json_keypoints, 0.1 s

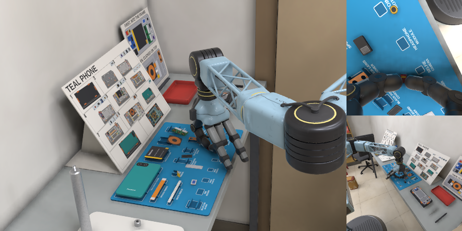R 583 85 5, 0 0 -100, -77 63 0, 3, tips 0 -15 158, 30 122 160, 0 11 160, -30 122 160. Camera 318 1273 759, 27 -85 -46, -96 -27 -7
{"arm": {"points": [583.3, 84.4, 125.0, 592.4, 77.3, 5.0, 574.6, 91.8, 5.0], "thumb": [0.0, -15.2, 157.7], "index": [30.3, 121.8, 159.5], "middle": [0.0, 11.1, 159.8], "ring": [-30.3, 121.8, 159.7]}}

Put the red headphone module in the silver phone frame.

{"arm": {"points": [583.3, 84.4, 125.1, 591.6, 77.9, 5.1, 575.4, 91.2, 5.1], "thumb": [0.0, -13.9, 157.2], "index": [30.3, 120.8, 160.4], "middle": [0.0, 10.8, 159.5], "ring": [-30.3, 122.8, 158.3]}}
